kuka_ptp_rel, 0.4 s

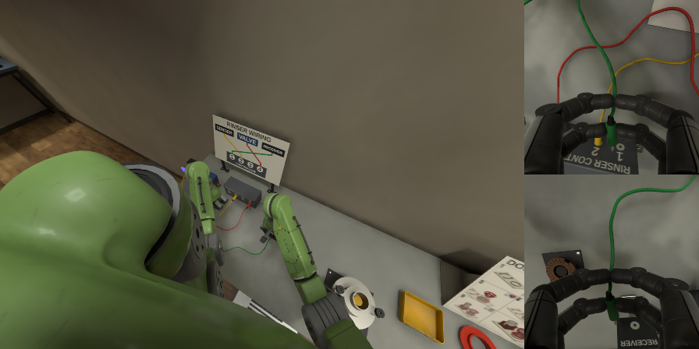R joints -51 2 21 84 127 139 92, 338 117 121, 0 -1 -100, 7 100 -1, 0, tips 19 -7 129, 18 5 130, -18 10 129, -18 -13 130. L joints 47 -18 46 70 54 -130 -85, 335 426 88, 1 -16 -99, -6 99 -16, 0, tips 18 9 131, 18 -5 131, -18 -11 130, -18 12 129. Torso joints 838. Base. Camera 97 39 876, 52 30 -80, 50 -87 0

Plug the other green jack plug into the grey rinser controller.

R: PTP_REL {A1 -2.50, A2 3.73, A3 -2.68, A4 -3.45, A5 2.81, A6 -4.24, A7 3.33}
L: PTP_REL {A1 2.34, A2 5.08, A3 -5.11, A4 -3.99, A5 -2.24, A6 3.91, A7 -8.49}
L: GRIP(0.1)
